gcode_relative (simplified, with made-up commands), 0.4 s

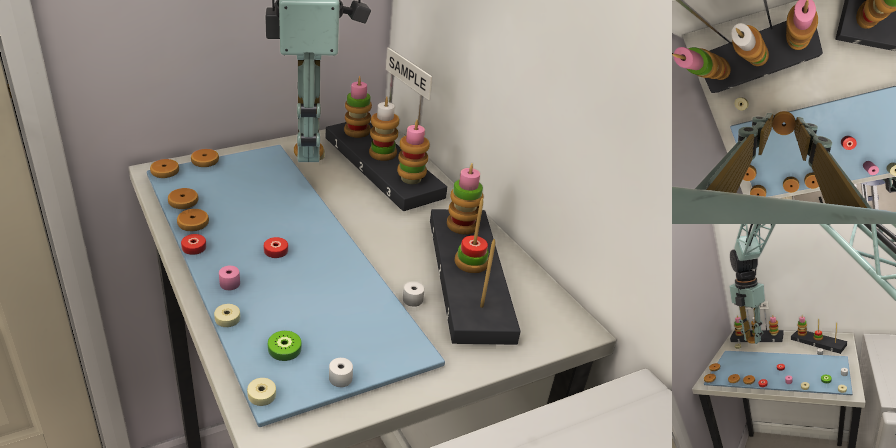R 628 -757 98, 1 0 -100, -92 39 -1, 45. Camera -300 -356 659, 73 -36 -58, -42 -91 2

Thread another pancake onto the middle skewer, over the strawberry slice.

G91 G1 X-85.7 Y-34.7 Z24.8 A0.0 B0.0 C0.0 S44.8
